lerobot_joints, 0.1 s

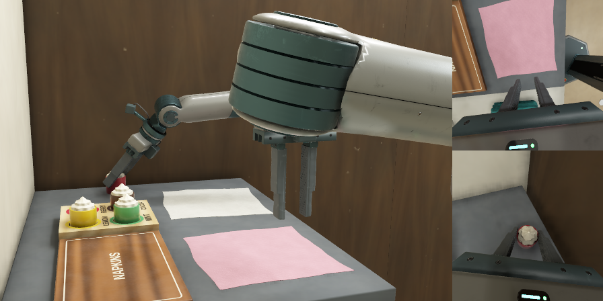R joints 87 29 -93 52 69 -50 35, 951 -323 39, 64 -3 -77, -5 -100 0, 54. L joints 100 37 -85 131 103 -93 33, 435 135 123, 0 0 -100, -87 -49 0, 37. Torso joints 618. Base. Camera 409 924 368, 17 -97 -18, -98 -18 1
{"right_j1.pos": 86.8, "right_j2.pos": 28.9, "right_j3.pos": -92.6, "right_j4.pos": 52.1, "right_j5.pos": 68.5, "right_j6.pos": -49.9, "right_j7.pos": 35.1, "right_grip.pos": 42, "left_j1.pos": 100.1, "left_j2.pos": 37.3, "left_j3.pos": -85.2, "left_j4.pos": 130.8, "left_j5.pos": 103.2, "left_j6.pos": -92.7, "left_j7.pos": 33.3, "left_grip.pos": 29, "t1.pos": 617.7, "forward.pos": 0.0, "left.pos": 0.0, "turn_left.pos": 0.0}

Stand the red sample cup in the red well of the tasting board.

{"right_j1.pos": 86.5, "right_j2.pos": 28.9, "right_j3.pos": -92.8, "right_j4.pos": 52.3, "right_j5.pos": 68.3, "right_j6.pos": -49.7, "right_j7.pos": 35.5, "right_grip.pos": 36, "left_j1.pos": 100.1, "left_j2.pos": 37.3, "left_j3.pos": -85.2, "left_j4.pos": 130.7, "left_j5.pos": 103.2, "left_j6.pos": -92.8, "left_j7.pos": 33.2, "left_grip.pos": 29, "t1.pos": 617.4, "forward.pos": 0.1, "left.pos": 0.2, "turn_left.pos": 0.0}
